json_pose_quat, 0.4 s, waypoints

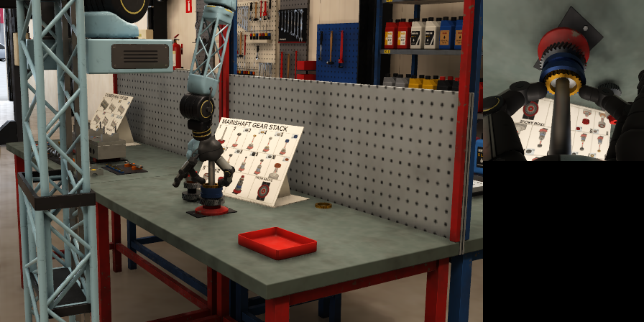R 455 326 95, 26 22 -94, -64 77 0, 47, tips 0 -37 158, 30 118 162, 0 33 159, -30 118 163. Camera -356 -1657 544, 41 89 -17, 91 -42 1
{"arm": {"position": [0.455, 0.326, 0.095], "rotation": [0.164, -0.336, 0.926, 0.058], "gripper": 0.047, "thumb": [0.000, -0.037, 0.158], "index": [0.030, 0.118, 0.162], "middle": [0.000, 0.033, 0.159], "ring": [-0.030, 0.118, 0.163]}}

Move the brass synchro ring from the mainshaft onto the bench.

{"arm": {"position": [0.455, 0.326, 0.099], "rotation": [0.160, -0.336, 0.927, 0.056], "gripper": 0.033, "thumb": [0.000, -0.034, 0.158], "index": [0.030, 0.111, 0.167], "middle": [0.000, 0.029, 0.158], "ring": [-0.030, 0.111, 0.168]}}
